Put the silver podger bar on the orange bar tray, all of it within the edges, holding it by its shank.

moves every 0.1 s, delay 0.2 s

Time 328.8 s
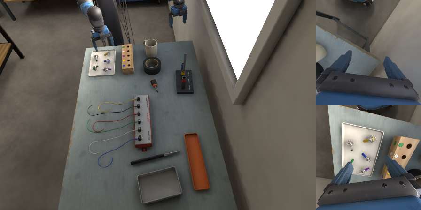C556 R414717505500600500589500545094e380683573 L532717561500600500589500545094e486680623

hold
B500499501
B499496503
B498493506
B496489510
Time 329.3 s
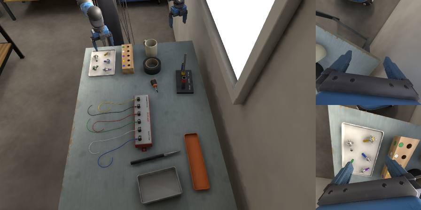C556 R414717505500600500589500545094e379683573 L532717562500600500589500545094e485680623

B495485513
B494481516
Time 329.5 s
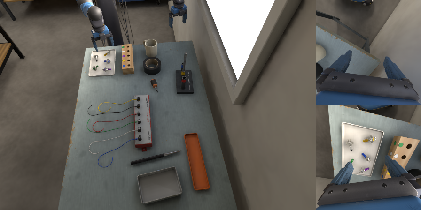C556 R414717505500600500589500546094e378683572 L531717563500600500589500546094e484680624

B494478519
B493474522
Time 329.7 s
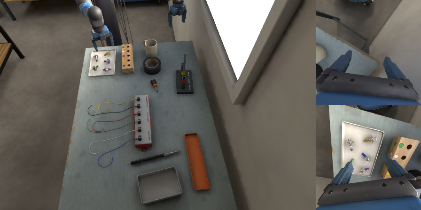C556 R413717505500600500588500548094e376683571 L529717565500600500588500548094e480680625

B492471525
B491468527
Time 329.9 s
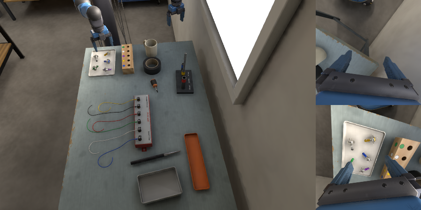C556 R413717505500600500586500551094e373683570 L527717568500600500586500551094e476680627

L499499500 B490465530
B489462533
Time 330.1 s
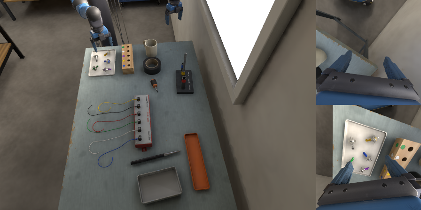C556 R412717504500600500584500554094e370683567 L524717572500600500584500554094e470680629

B488459535
B488456537
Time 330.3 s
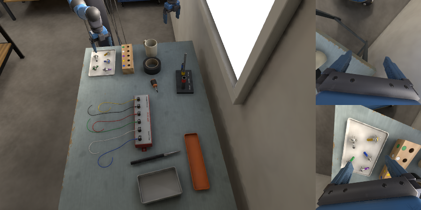C556 R411717503500600500582500558094e366683565 L519717577500600500581500558094e463680631

B488454539
B487452541
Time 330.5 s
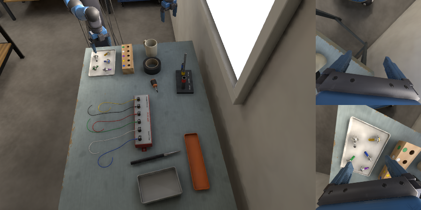C556 R410717502500600500577500563094e362683561 L513717583500600500577500564094e454680633

B486450543
B486448545
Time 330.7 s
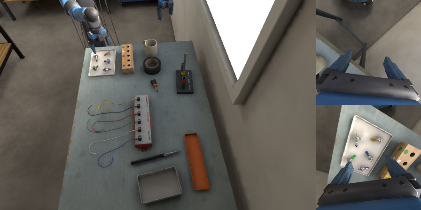C556 R409717501500600500573500568094e357683557 L506717588500600500573500568094e445680634

B486446546
B485445547
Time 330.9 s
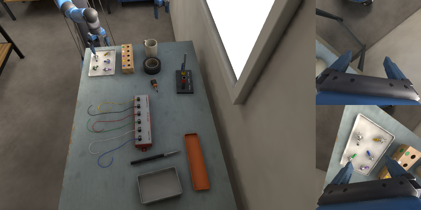C556 R408717501500600500570500572094e353683552 L501717592500600500570500572094e435680636

B485444548
B485443549
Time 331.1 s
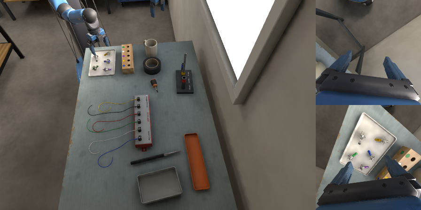C556 R407717499500600500564500577094e348683547 L493717598500600500564500577094e424680636

B485441550
B485441550
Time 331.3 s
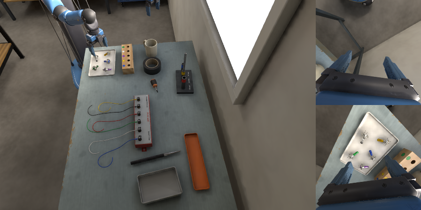C556 R406717498500600500558500581094e344683541 L485717603500600500558500581094e413680635

B485441550
B484442550
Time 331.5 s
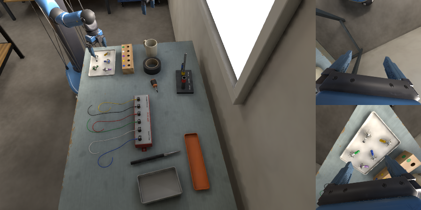C556 R406717497500600500552500585094e340683534 L476717607500600500552500586094e401680634

B484442550
B485442550
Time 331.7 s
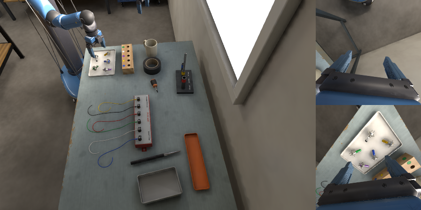C556 R405717495500600500545500589094e337683528 L467717610500600500545500589094e390680632

B485443549
B485444548
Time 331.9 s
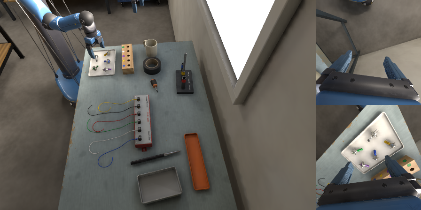C556 R404717494500600500538500592094e334683521 L457717613500600500538500592094e379680629

B485445547
B486447546
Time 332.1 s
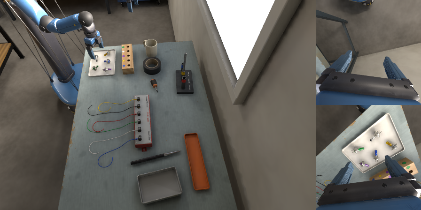C556 R404717492500600500531500595094e332683514 L447717615500600500531500595094e369680625

B486449544
B487450542
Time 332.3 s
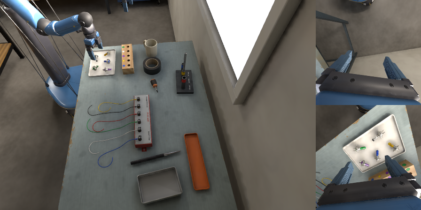C556 R404717490500600500524500597094e330683507 L438717617500600500524500597094e359680621

B487452541
B488455539
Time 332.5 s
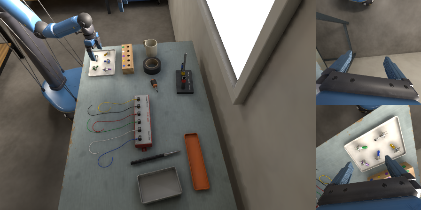C556 R404717489500600500518500598094e329683501 L429717617500600500517500598094e351680616

B488458537
B489460534
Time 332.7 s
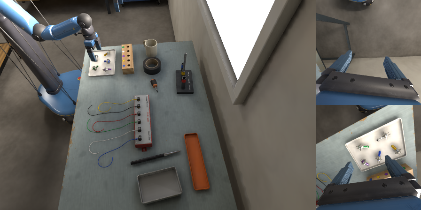C556 R404717487500600500510500600094e328683495 L419717617500600500510500600094e343680611

B489463532
B490466529
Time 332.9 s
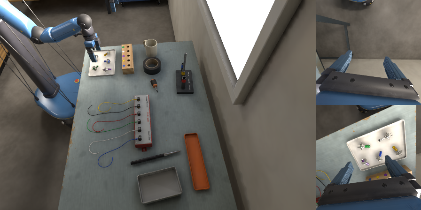C556 R404717486500600500506500600094e328683490 L414717617500600500506500600094e336680607

B491469526
B492472524
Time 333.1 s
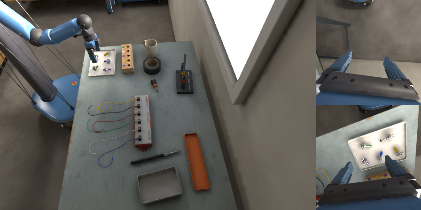C556 R404717486500600500501500600094e328683485 L408717616500600500501500600094e331680603

B493476521
B494479518
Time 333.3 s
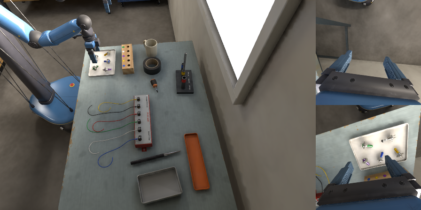C556 R404717484500600500496500600094e328683482 L402717615500600500496500600094e327680599

B495483515
B496486512
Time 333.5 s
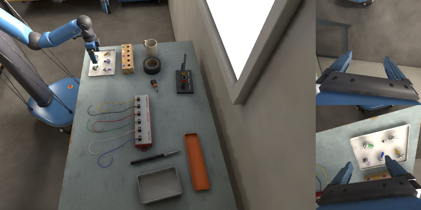C556 R404717484500600500493500600094e328683479 L398717614500600500493500600094e324680596

B497490508
B498494506
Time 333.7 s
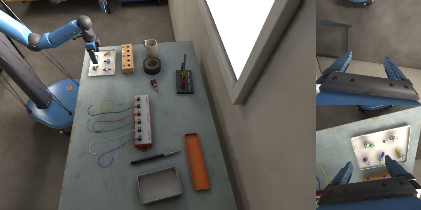C556 R404717483500600500492500600094e328683477 L396717614500600500492500600094e322680594

B499497503
B499498502
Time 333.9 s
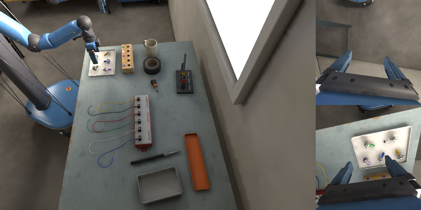C556 R404717483500600500491500600094e329683476 L395717613500600500491500600094e321680593

B498496503
B498492507
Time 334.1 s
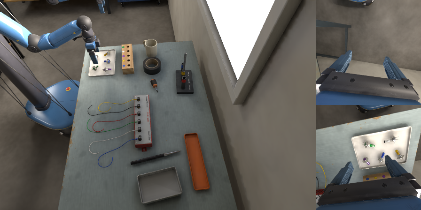C556 R404717483500600500490500600094e329683476 L394717613500600500490500600094e320680593

B497487510
B495484513
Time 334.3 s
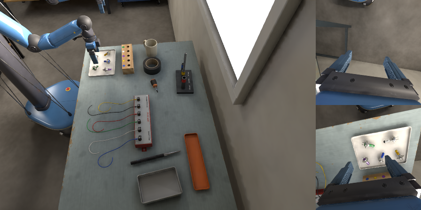C556 R404717484500600500489500599094e329683475 L393717614500600500489500599094e319680592

B494481516
R499499499 B494477519
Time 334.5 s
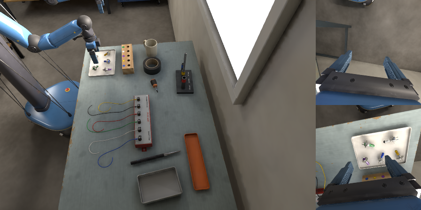C556 R404717483500600500488500599094e329683473 L391717613500600500488500599094e317680590

B493474522
B492471525
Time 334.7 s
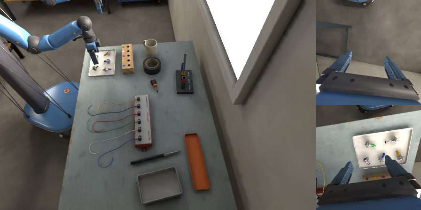C556 R404717482500600500485500599094e329683470 L388717612500600500485500599094e315680586

B491468528
B490464530
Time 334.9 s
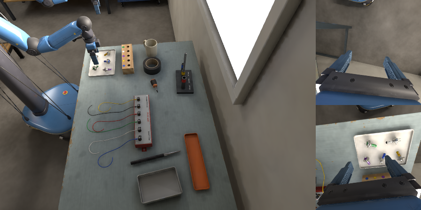C556 R405717482500600500482500598094e330683467 L384717610500600500482500598094e311680582

B490462532
B489459535
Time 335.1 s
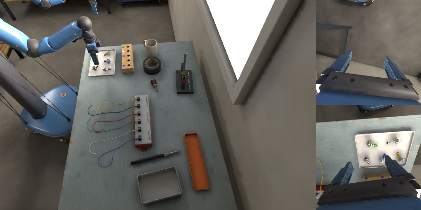C556 R405717481500600500477500597094e331683462 L378717609500600500477500597094e307680577

B488456538
B488454539
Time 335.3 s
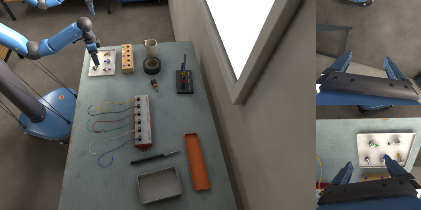C556 R405717479500600500473500596094e333683457 L372717606500600500472500596094e302680570

B488452541
B487449543
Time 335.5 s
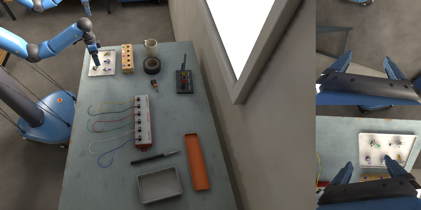C556 R406717478500600500467500594094e335683452 L365717602500600500467500594094e297680563

B486447544
B486446545
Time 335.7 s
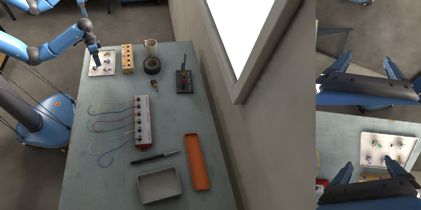C556 R407717477500600500461500592094e338683446 L358717598500600500461500592094e293680554

B486445547
B486444548
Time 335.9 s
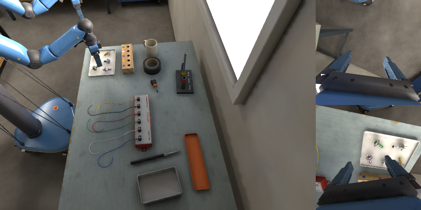C556 R408717475500600500453500588094e341683439 L349717592500600500453500588094e289680544

B485442549
B485442549
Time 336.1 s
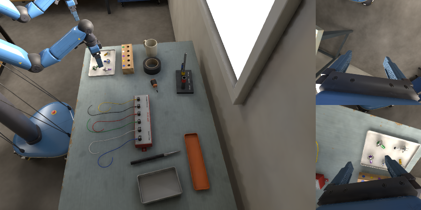C556 R409717474500600500448500586094e345683433 L344717587500600500448500586094e285680534

B485441550
B485441550
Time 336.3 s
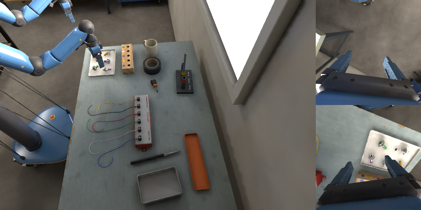C556 R410717473500600500440500580094e349683427 L335717579500600500440500580094e282680523

B485441550
B485441550
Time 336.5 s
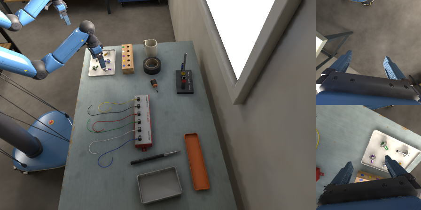C556 R411717472500600500436500577094e354683421 L329717574500600500436500577094e280680512

B485441550
B486442549
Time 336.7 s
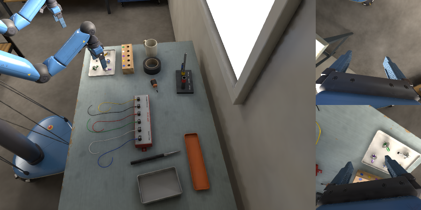C556 R413717470500600500429500570094e359683416 L322717564500600500429500570094e278680500

B486443548
B486444547
